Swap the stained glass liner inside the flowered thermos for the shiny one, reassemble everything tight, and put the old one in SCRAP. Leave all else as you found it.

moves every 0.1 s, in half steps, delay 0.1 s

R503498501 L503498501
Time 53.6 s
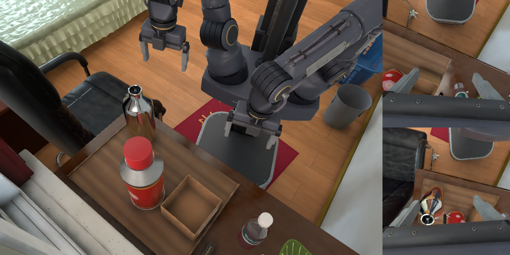C555 R485641407500600500595500468110e511571480 L546662355500600500595500468110e608576394

R503492501 L503494501
R503480501e500482500 L503480501e500482500
R501462502e500464500 L501462502e500464500
R502450504e500454500 L501448502e500452500
R504448503e500456500 L503448501e501456502
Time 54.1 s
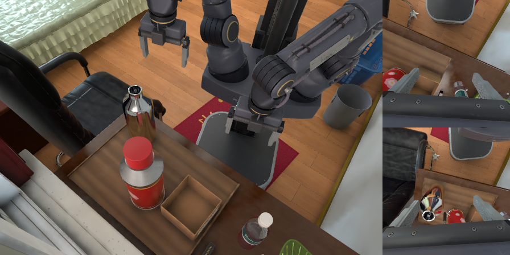C555 R485635407500600500595500468110e511567480 L546656355500600500595500468110e609573394

R503452501e500458500 L503452501e501458502
R503458501e499458498 L503458501e500460500
R501470502e497458499 L501470502e498460496
Re497474499
hold
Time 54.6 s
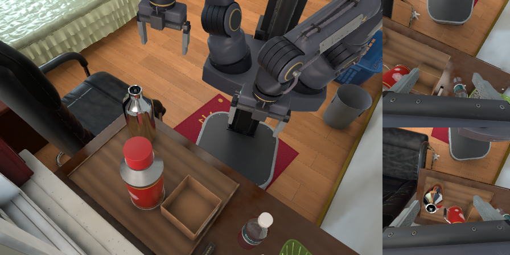C555 R485625407500600500595500468110e511556480 L546646355500600500595500468110e609561394

hold
hold
hold
B500500498
B502500491
R503498501 B504499478
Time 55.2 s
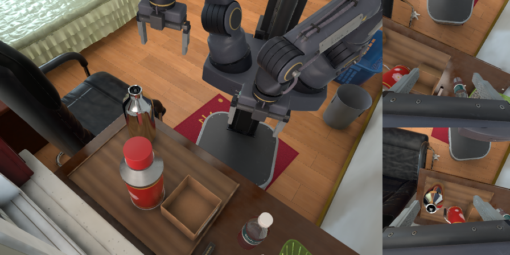C555 R485625407500600500595500468110e511555481 L546646355500600500595500468110e608560394

B507499464
B509499451
B511498440
B512498433
B514498426
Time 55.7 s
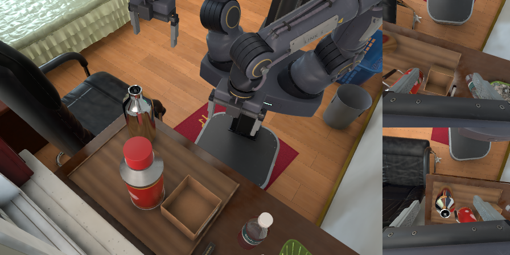C555 R477625418500600500589500455110e512555487 L529646358500600500589500455110e597561388

B514498423
B514497423
B514497426
B513498433
B511498442
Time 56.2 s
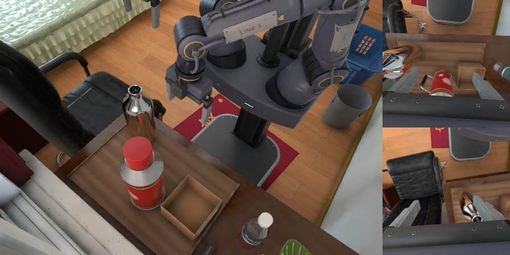C555 R465625443500600500574500433110e519555499 L500646370500600500574500432110e573560381

L504498500 B508498452
B506499464
B504500479
hold
hold
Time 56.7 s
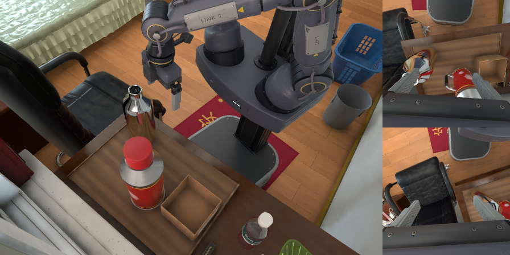C555 R462625458500600500562500422110e524555505 L485646381500600500562500422110e558560380

hold
hold
hold
R502502486497494499500 L505496487500502500478
R500506469496484500460 L509492469500504500500
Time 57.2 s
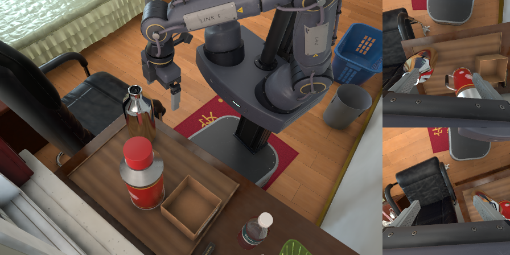C555 R462625458500600500562500422110e524555505 L485646381500600500562500422110e558560380

R500510446493474499460 L511486441500506500500
R499514431490468498460 L509480420500508500500
R498516423487462497500 L502476401500510500500
R497516421486462498500 L492474393500510500500
R498516423487462500460 L476474393500512500500
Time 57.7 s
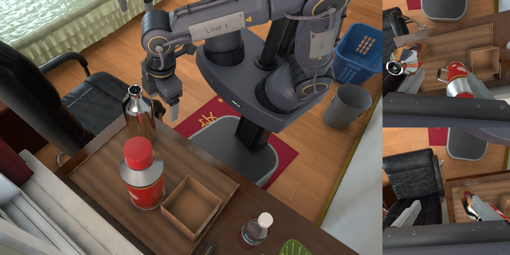C555 R461628444503600494579494439099e514555502 L486642365500600500557500418088e560561374

R500516427488462499460 L463476402498512501500
R499514425487462497468 L455476413498510501500
R498514423486462498500 L451478424498510501500
R499516425487464500500 L461486448
R500516424487464500500 L475490468500504500500
